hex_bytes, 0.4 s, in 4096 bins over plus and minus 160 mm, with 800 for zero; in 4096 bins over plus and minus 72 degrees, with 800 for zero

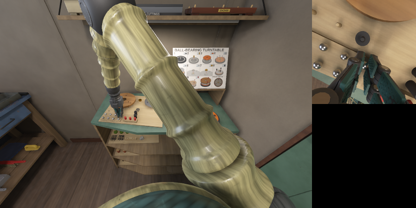R -274 575 594, -1 100 0, 100 1 5, 11. Camera 614, 0 63 78, 100 0 0

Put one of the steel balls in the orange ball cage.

7F19185F9800800800FFF
